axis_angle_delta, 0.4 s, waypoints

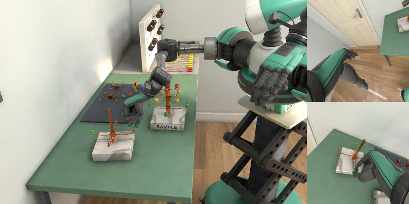R 617 -163 945, 19 16 -97, 65 -76 1, 5, tips 15 32 124, 16 59 126, 7 45 63, -10 43 56, -22 42 51. L 401 269 1187, 0 0 -100, -100 0 0, 96, tips 15 12 123, 21 -106 124, 4 -106 125, -13 -107 122, -28 -104 102. Base. Camera 995 698 1537, -43 -77 -47, -86 51 -6

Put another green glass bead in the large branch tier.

right position: 0.0 -0.1 -0.7; rotation: 0.72 -0.69 -0.01 0.1; gripper: 0.0; thumb: 0.1 1.3 -0.4; index: 0.2 -1.2 -0.4; middle: 0.0 0.0 0.0; ring: 0.0 0.0 0.0; little: 0.1 0.0 0.1
left position: 0.0 0.0 0.0
base: 0.0 0.0 0.0
